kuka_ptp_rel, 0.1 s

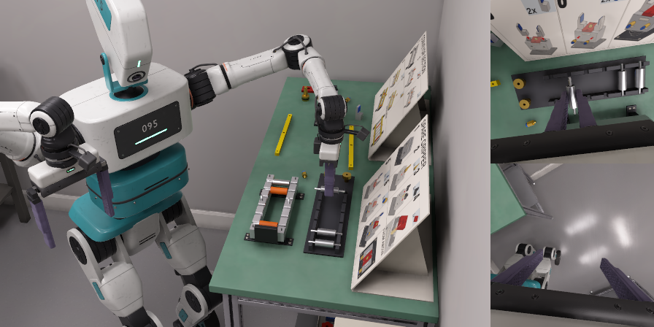R joints -11 135 33 94 -44 99 -154, 381 -336 1145, 0 0 -100, 0 -100 0, 128. L joints 118 58 -118 96 -77 85 -111, 473 347 918, 1 0 -100, 57 -82 0, 18. Torso joints 299. Base. Camera 1357 -710 1956, -63 53 -57, 67 74 -5

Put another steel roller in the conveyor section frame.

L: PTP_REL {A1 1.16, A2 -0.06, A3 0.93, A4 3.32, A5 0.78, A6 0.91, A7 3.47}
L: GRIP(0.2)
